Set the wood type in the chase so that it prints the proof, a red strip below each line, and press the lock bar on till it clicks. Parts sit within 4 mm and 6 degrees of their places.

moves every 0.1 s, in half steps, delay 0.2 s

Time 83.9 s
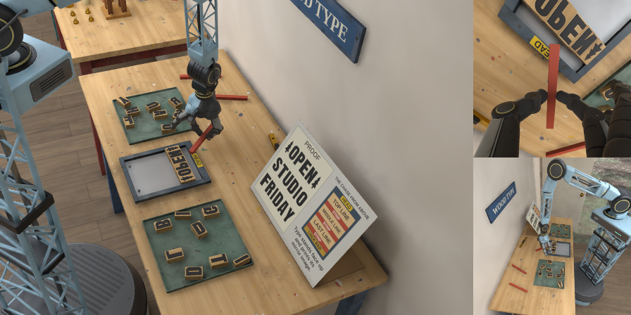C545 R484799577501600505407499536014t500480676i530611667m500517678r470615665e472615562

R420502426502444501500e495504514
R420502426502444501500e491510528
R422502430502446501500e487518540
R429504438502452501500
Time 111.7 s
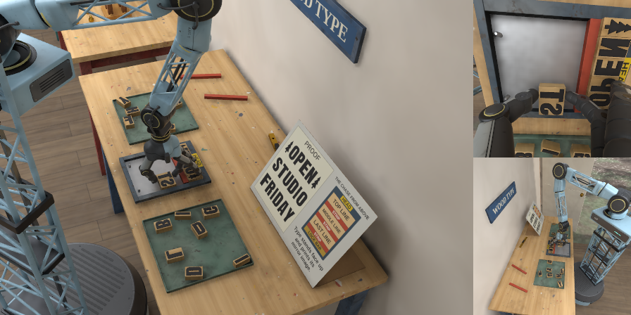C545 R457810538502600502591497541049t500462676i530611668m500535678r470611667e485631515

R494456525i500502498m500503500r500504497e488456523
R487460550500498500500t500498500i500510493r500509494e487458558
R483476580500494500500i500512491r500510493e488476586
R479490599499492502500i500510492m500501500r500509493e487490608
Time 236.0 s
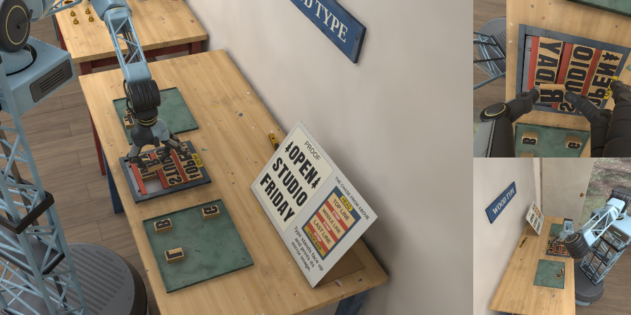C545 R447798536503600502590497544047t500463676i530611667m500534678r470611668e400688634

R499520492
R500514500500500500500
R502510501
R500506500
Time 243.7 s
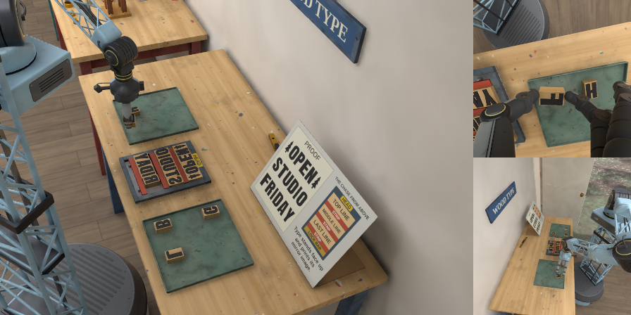C545 R420798593498600503493496600047t500463676i530613666m500534678r470612667e342663641

R544498401499554504500e634518504
R545498399499554504500
R544498401499552504500
R542498404500550503500e634526480
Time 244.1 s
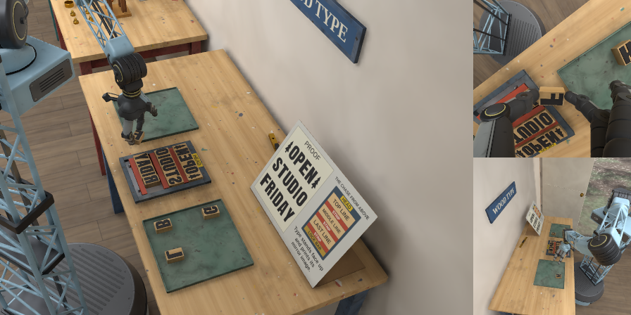C545 R430798571496600505533497594047t500463676i530610668m500534678r470611667e370667642

R542498407500550503500e619540474
R539498407500550503500e621538465
R538498409502550501500e628528455
R541498408502548501500e635516446
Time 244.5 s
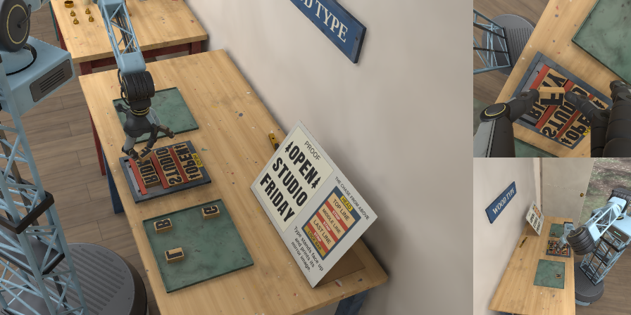C545 R439797551496600507566497575047t500463676i530610668m500534678r470611667e398674637

R539498414503546502500e627512443
R534498421502542501500e611508441
R524504441502532501500e580512452
R514514468500518500500
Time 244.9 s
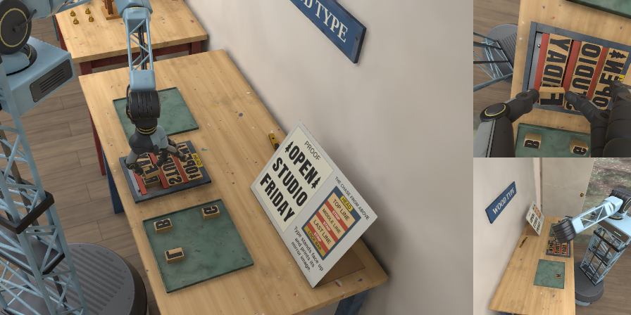C545 R447797532498599511588497548047t500463676i530610668m500534678r470611667e425676625

R506520489
R501516498
R498512499500500500500
R500508500
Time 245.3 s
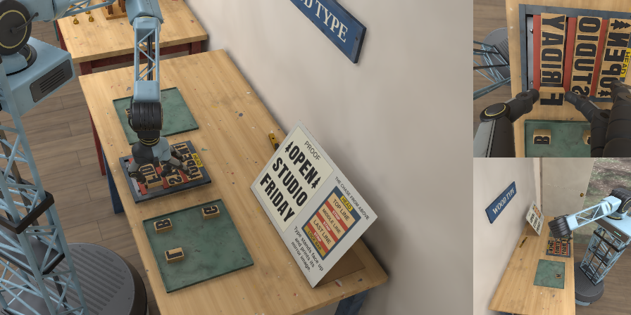C545 R449800528498599511591497541047t500463676i530610668m500534678r470611667e431680621

R500506500
hold
hold
hold
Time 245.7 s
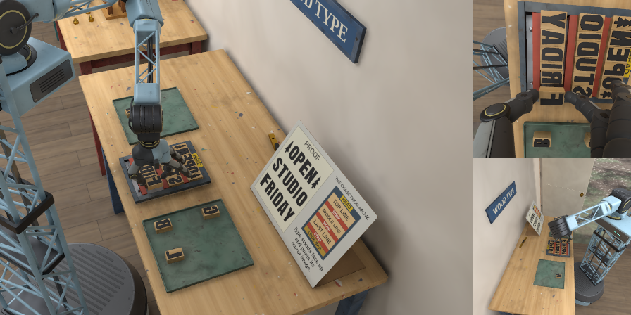C545 R449802528498599511591497541047t500463676i530610668m500534678r470611667e431680621

R500506503
R499512504498500499500
R500512503
R499510502
R499506502
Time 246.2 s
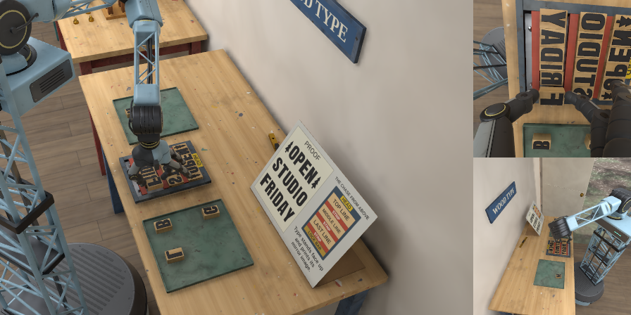C545 R449804528499599510591497541047t500463676i530610668m500534678r470611667e430681621

R498504503
R498504503
R499504502
R500504500
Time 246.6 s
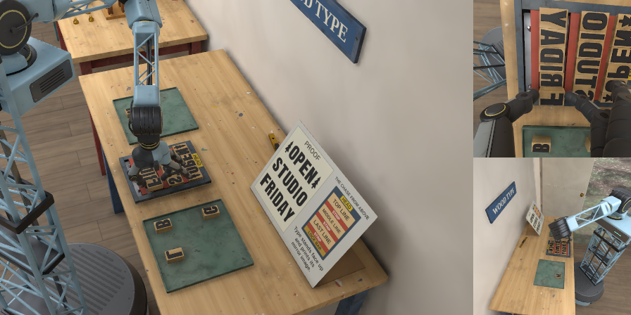C545 R449805529499599510591497541047t500463676i530610668m500534678r470611667e430682621

R498506499
R497508500496500499500
R496508502492500497500
R498506503491500496500
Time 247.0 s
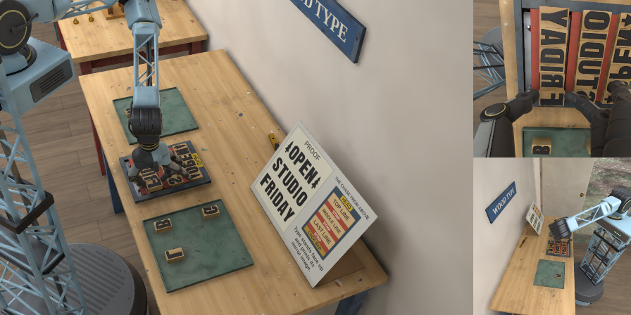C545 R449806529499600509591497541047t500463676i530610668m500534678r470611667e429683622

R498504503491500496500
R500502503491500496500
R499502502492500497500
hold
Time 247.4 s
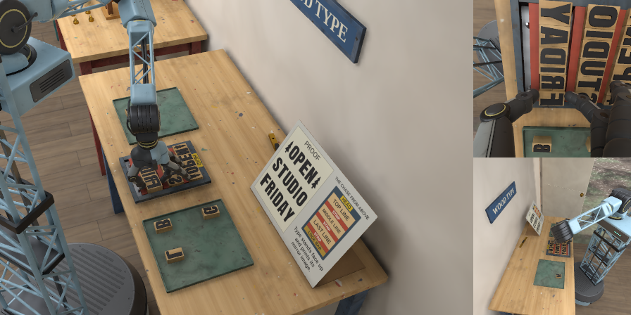C545 R448808529502600503591497541047t500463676i530610668m500534678r470611667e423683625

hold
hold
R500502500t500502500m500498500
Rt500501500m500500501
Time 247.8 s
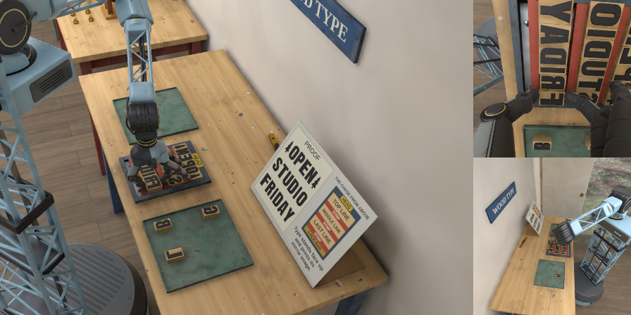C545 R448808529502600501591497541047t500463676i530610668m500534678r470611667e421683626

R500502500t500499500m500501500
R500500500
R499484502500498500500t500498500m500501499
R496470502500492500500t500497500i500503498m500503500r500502498
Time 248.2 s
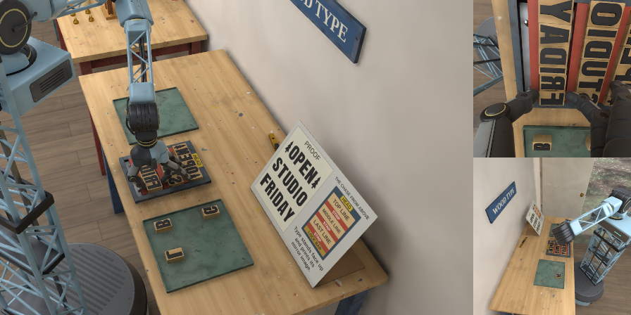C545 R448808529502600501591497541049t500463676i530610668m500535678r470611667e421683626

R488476506500472500500t500497500i500508494m500503500r500508495
R480490510499448502500i500511492r500510493
R472498514499430502500i500510492r500509493e412562524
R467500518499418502500t500499500i500507494m500501500r500505496
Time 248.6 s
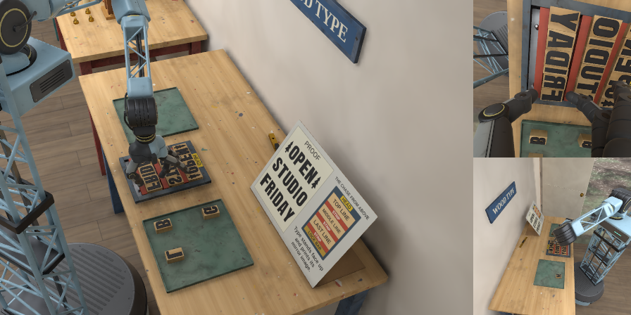C545 R446804531502600501581498559054t500460676i530617663m500537678r470619662e414685629

R465500517500414500500r500505496
R465500517500416500500i500505496
R468500516499420502500
R471500516499424502500i500504497r500502498e414542501
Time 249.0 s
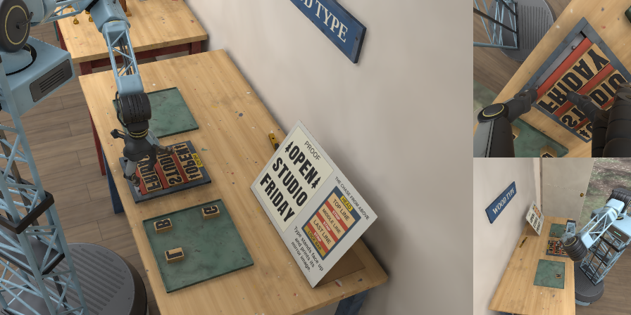C545 R438803534501600501531499595055t500460676i530621660m500538678r470623658e391700633

R471500516500428500500i500501499e439518502
R472500514500432500500e460494507
R480500510500450500500e469496505
R491500506500476500500e477506501
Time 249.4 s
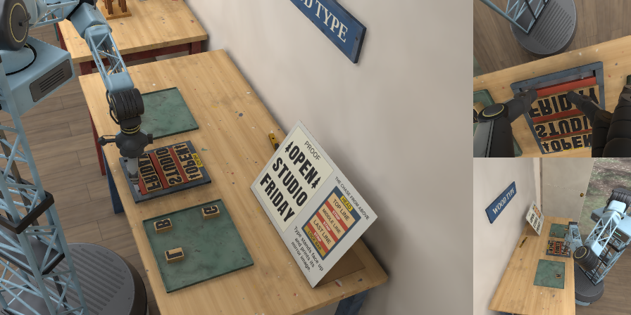C545 R432803538500600500476500597055t500460676i530624658m500538678r470623659e376705634

R497502500i500502498
hold
R500500500
Ri500503497
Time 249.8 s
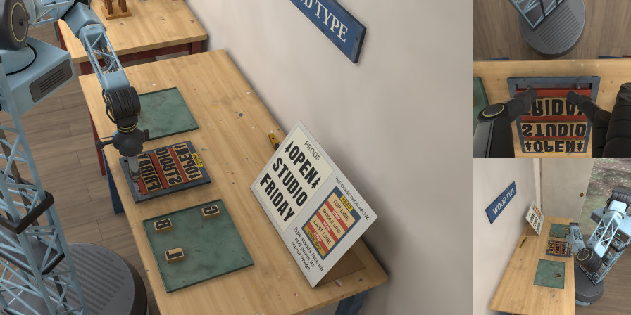C545 R431804538500600500466500594055t500460676i530623659m500538678r470623659e373706634

hold
hold
R500500500500514500500
R500500500500530500500e510488503
R500500500500548500500e508490503
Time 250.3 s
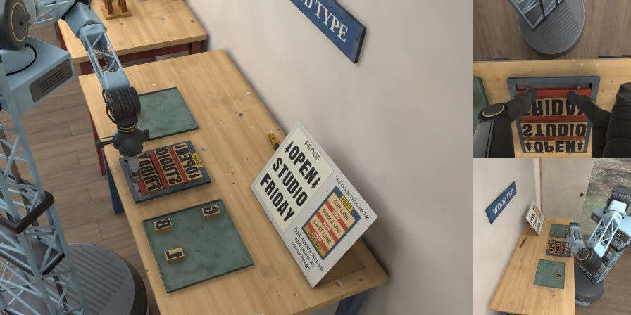C545 R430804539500600500473500596055t500460676i530622659m500538678r470623659e374704634

R498500499499562502500e528470509
R498500499499572502500
R502500501500576500500
R500500500500578500500
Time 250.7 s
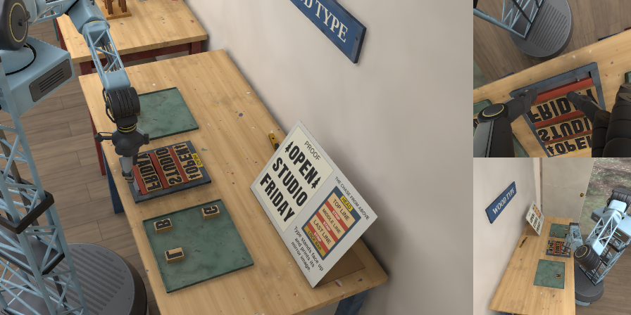C545 R430804538500600500513500599055t500460676i530622659m500538678r470623659e381697636

R499498502498578499500
R499498502497576500500
R500498500499576502500
R500500500500578500500
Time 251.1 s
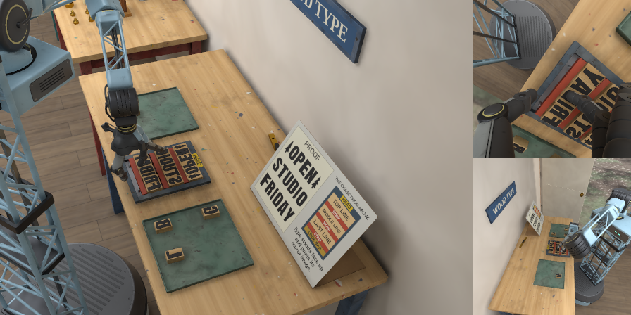C545 R430804538500600499566501575055t500460676i530622659m500538678r470623659e398681636

R500500500500578500500
R497498500499576502500
R497498500499576502500
R500500500500578500500
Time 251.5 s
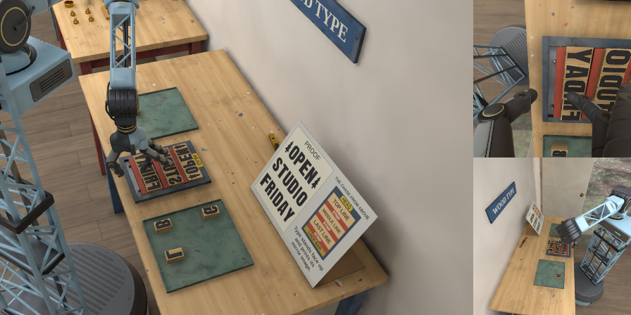C545 R430804538499600500598501519055t500460676i530622659m500538678r470623659e417666631

R500500500500578500500
R499498502500576500500e583438445
R499498502500576500500
R497500500499576502500
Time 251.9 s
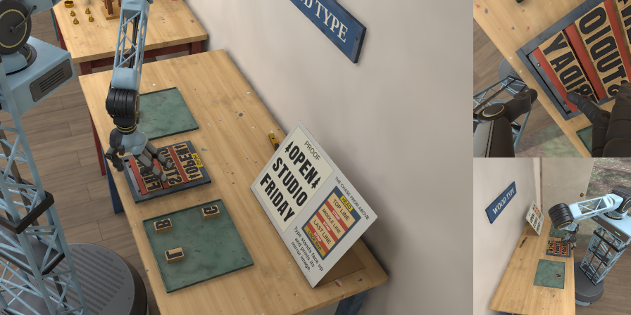C545 R430804538500600500595500468055t500460676i530622659m500538678r470623659e434654621

R497500500500576503500
R500498500500570500500
R500498500500562500500e555468439
R499500502500546500500
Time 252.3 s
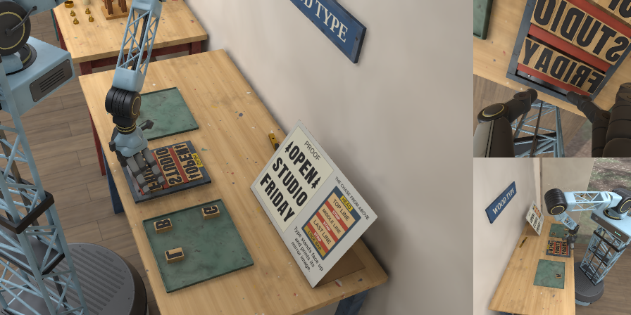C545 R430804538499600500562500422055t500460676i530622659m500538678r470623659e449644608

R500500500500528500500
R500502500502514501500
R500506500
R500506500
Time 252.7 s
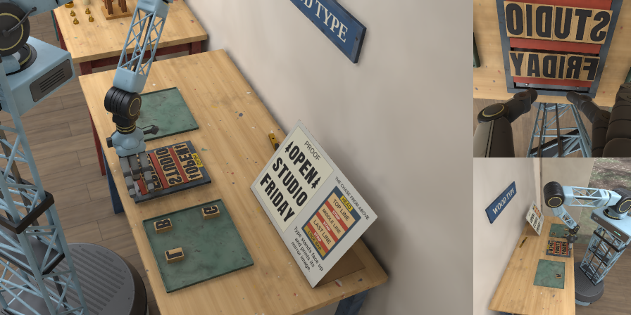C545 R430804539499600501541501409055t500460676i530622659m500538678r470623659e455641601

R500504500
hold
hold
R500510500
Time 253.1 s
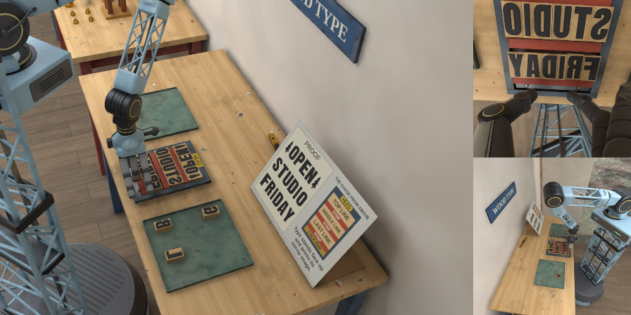C545 R430805539499600501541501409055t500460676i530622659m500538678r470623659e456642600

R500520500498498499500
R500522500
R500518500
R500514500
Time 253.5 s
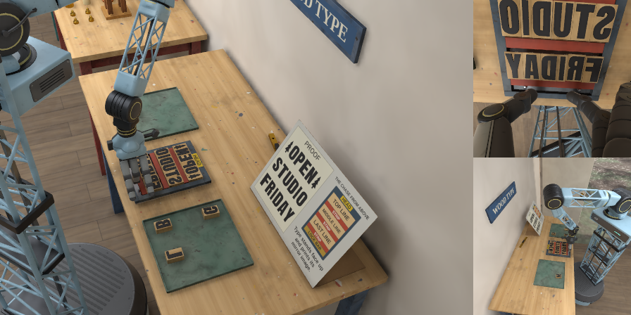C545 R430808539499600500542500409055t500460676i530622659m500538678r470623659e455646602

R500508500
R502506501
R506506502
R509506504498502499500t500499500
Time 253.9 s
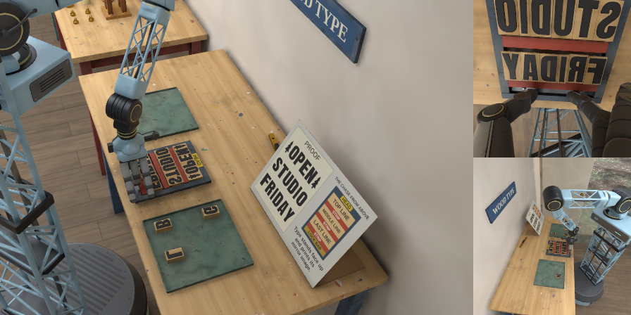C545 R430809539499600501542501409055t500460676i530622659m500538678r470623659e455647601

R511506506
R511506506
R506502505
R505502504
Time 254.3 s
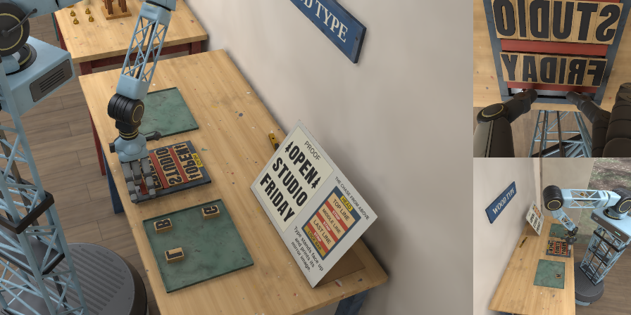C545 R431810539499600500541500409055t500459676i530622659m500538678r470623659e455646601

hold
Rm500502501
R503502502
hold
Rt500500501
hold
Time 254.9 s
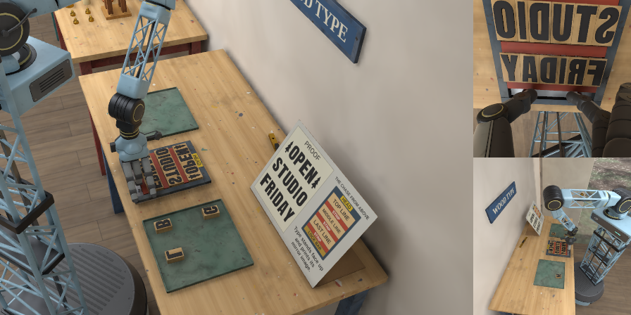C545 R432810539500600500541500409055t500460676i530622659m500538678r470623659e455646602

Rm500503501
R503502502
Rt500499500
R505502504
R506502502501498498500
Re505502494
R503502502
hold
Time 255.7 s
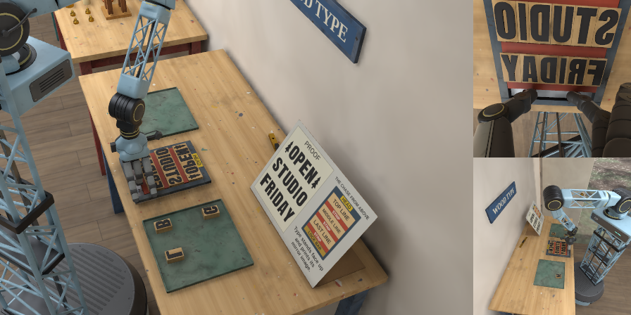C545 R432810539500600500541500409055t500460676i530622659m500538678r470623659e455646601

R503502502502498501500
Rm500503500
hold
hold
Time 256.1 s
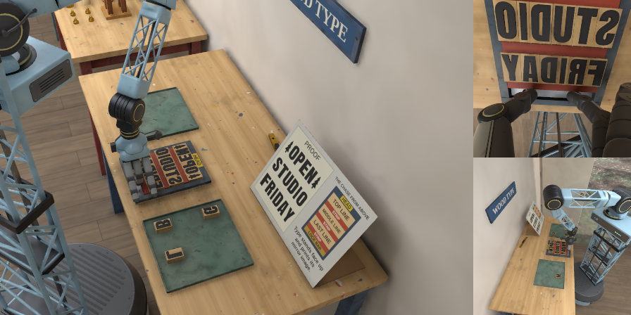C545 R432810539499600500542500409056t500459676i530622659m500538678r470623659e456646601

R498500499t500504500i500502498m500497501r500502498
R495494496t500507499m500491499r500501499
R495478496t500519495i500499501m500472492r500498501
R500460500500496500500t500530490i500495504m500457482r500495504
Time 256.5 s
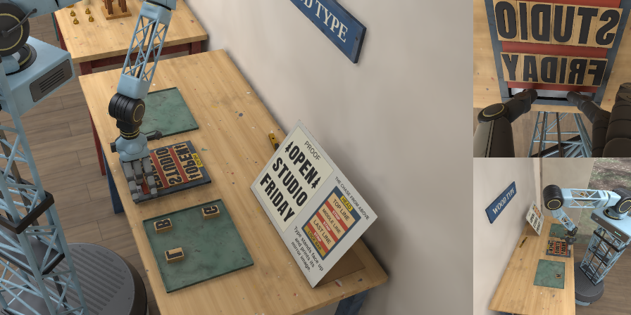C545 R432809539500600500542501409051t500462676i530622660m500536678r470622659e456646601

R520458507500478500500t500497501i500504496m500506502r500505496
R542464517500456500500i500505496r500507493
R550480520500448500500r500510492e473466520
R530494510500468500500r500505496
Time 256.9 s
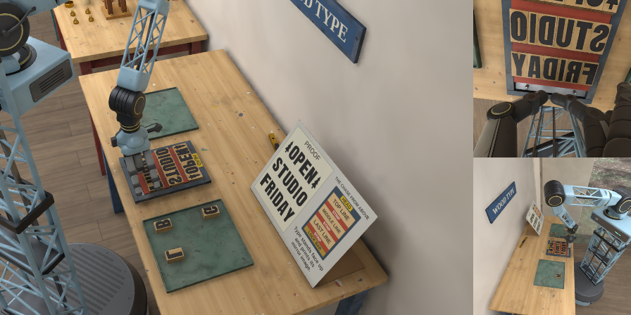C545 R436801541500600501557501418028t500472674i530623659m500523676r470620661e452636603

R509500502500490500500r500504496
Ri500502498r500501499
hold
R503500502500496500500
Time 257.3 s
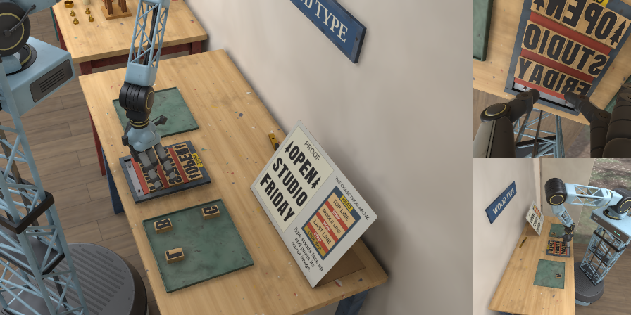C545 R440800542499600500568501427047t500464676i530623659m500534678r470624657e450635604

R516500505500482500500
R533500512500464500500
R555500521500442500500
R571498525500426500500e472500524
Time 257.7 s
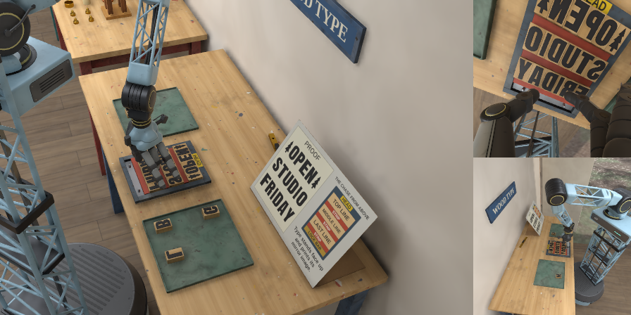C545 R445800544499600501581501441047t500464676i530623659m500534678r470625657e448635606

R577498527500418500500e474500525
R579500528500416500500e473510527
R579500528500416497500e471518529
R577500530500418497500e473524527
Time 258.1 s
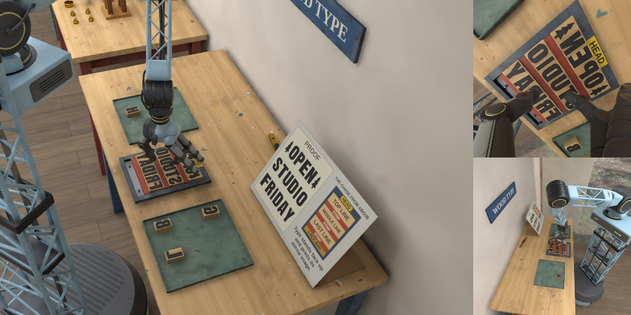C545 R459800549499600500600501491047t500464676i530623659m500534678r470625657e443635611

R577498530501418498500
R579500528500418500500
R579500528501416498500
R579500528501416498500
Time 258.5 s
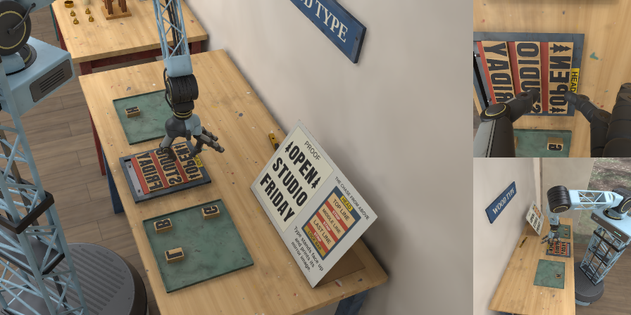C545 R476800556499600500586501552047t500464676i530623659m500534678r470625657e438640616

R579498528501418498500
R579500528501418498500e498530506
R580498530501418498500e504532501
R579500528501418498500e511528496
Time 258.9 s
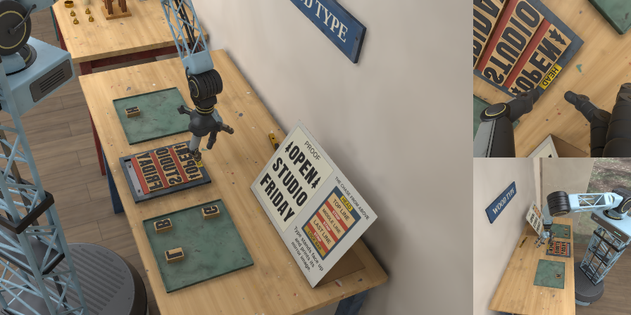C545 R493800562499600500538500593047t500464676i530623659m500534678r470625657e438646617

R579498528501418498500e513520492
R578500526501418498500e520526487
R577500530501418498500e521524485
R576498529501420498500e523518482
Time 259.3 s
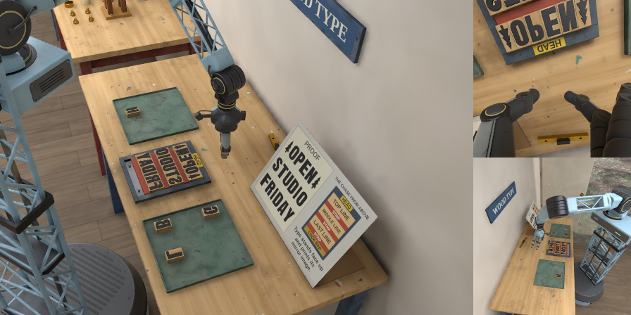C545 R510799568499600500476499597047t500464676i530623659m500534678r470625657e441652615

R561500522501434498500e519514484
R548498516501450498500e518514486
R541498515501458498500e522498481
R533502512500462500500e553460449
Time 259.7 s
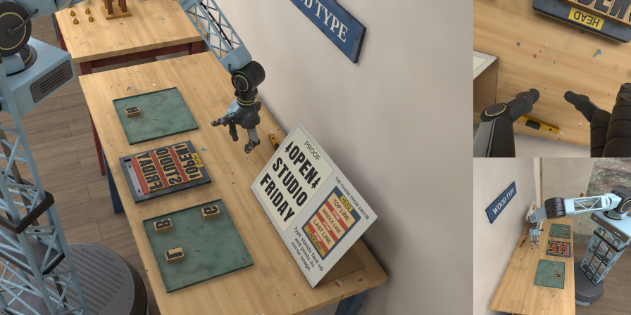C545 R523799573499600500432499573047t500464676i530623659m500534678r470625657e445656612

R528504509500470500500e574420418
R528496509503476500500e566424417
R523494509503478500500e546454437
R518496513500478500500e534470451
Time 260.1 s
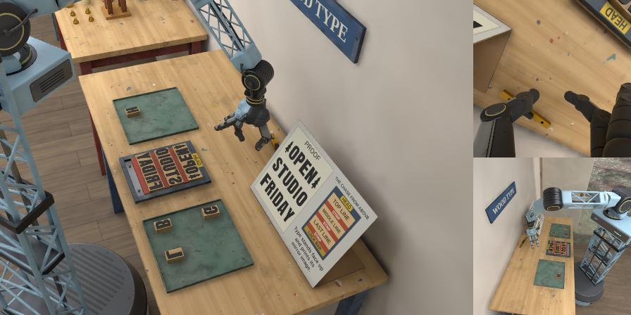C545 R530800575499600500416499554047t500464676i530623659m500534678r470625657e458644598

R517498510500480500500e531480455
R522498507502480501500e529484454
R521500506502478501500e529488454
R524500511500472500500e533488445
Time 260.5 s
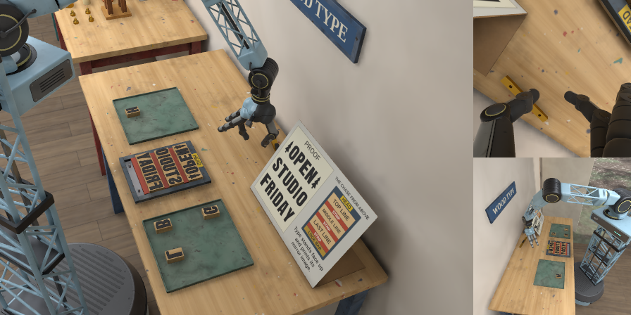C545 R535799577499600500408499540047t500464676i530623659m500534678r470625657e465640588

R534500515500460500500e540490430
R545498516503454500500e547502420
R548498516503452500500e544506418
R544500518500454500500e538514421
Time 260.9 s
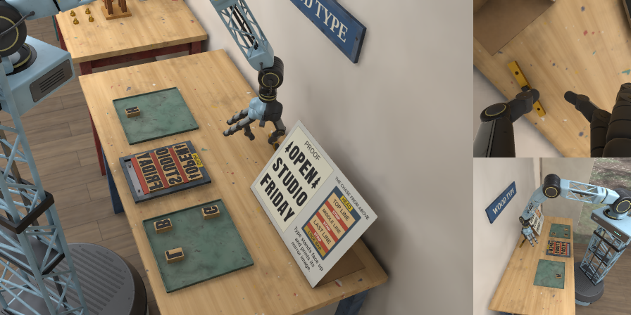C545 R542799580498600500401499513047t500464676i530623659m500534678r470625657e473639575

R540500517500456500500e536520422
R535502513503462500500e532524427
R525512506503474500500e524530448
R515518504501486498500e514528471
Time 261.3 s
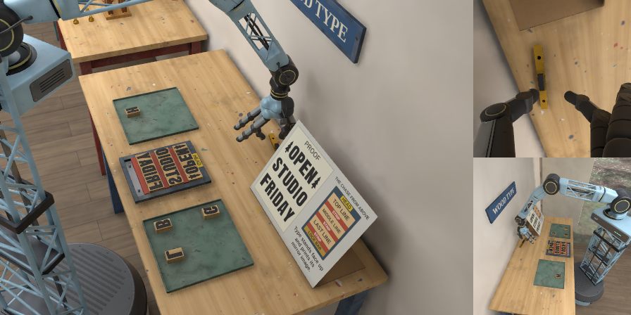C545 R551800584498600500403498478047t500464676i530623659m500534678r470625657e480643559

R503518502e508520486
R499510502e506510489
R498504499e505504486
Re505502486
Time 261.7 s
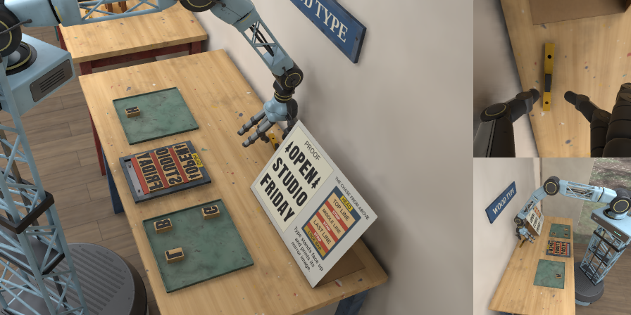C545 R553803584499600500403499474047t500464676i530623659m500534678r470625657e482647554

hold
hold
R499500502
hold
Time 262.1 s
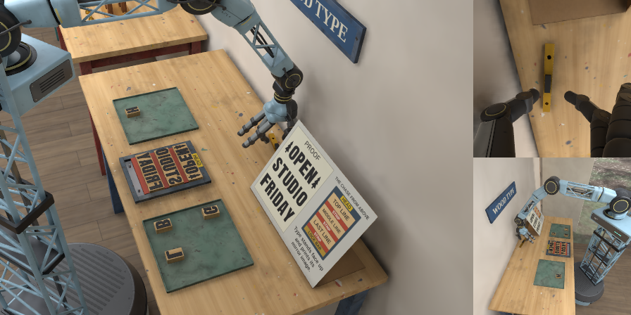C545 R552803584499600500403499474047t500464676i530623659m500534678r470625657e483648552

hold
hold
R499500502
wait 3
R502512494500502500500e506516492
R507526488500504500500e509530477
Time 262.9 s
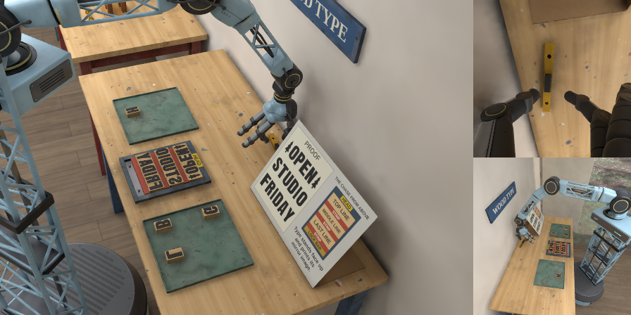C545 R552803584499600500403499474047t500464676i530623659m500534678r470625657e483648553

R507538488e510540473
R503540492e511544476
R501534498500500500500e508536483
R500526500
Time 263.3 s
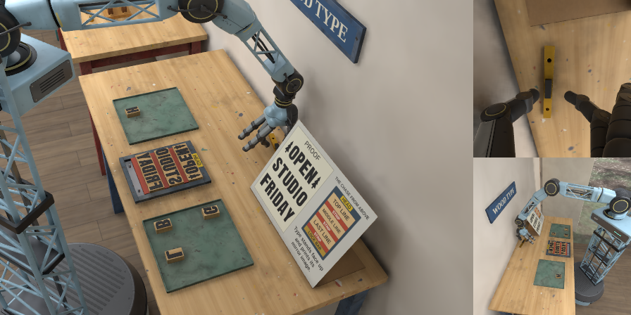C545 R554809582499600500403499476047t500464676i530623659m500534678r470625657e485655548

R500516500
hold
hold
Rt500503500i500502498m500496500
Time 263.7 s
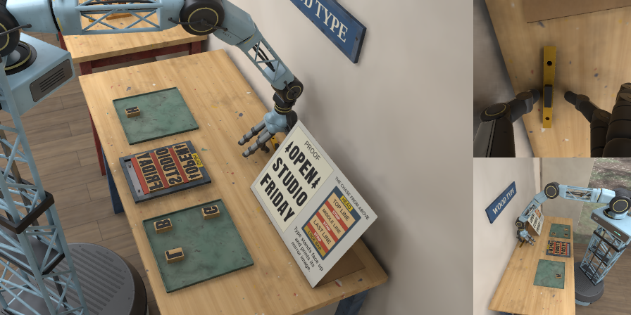C545 R554813582499600500403499476046t500464676i530623659m500534678r470625657e485659547

Rt500505500m500495500
Rm500495500
Rt500505500m500495500
Rt500505500m500495500
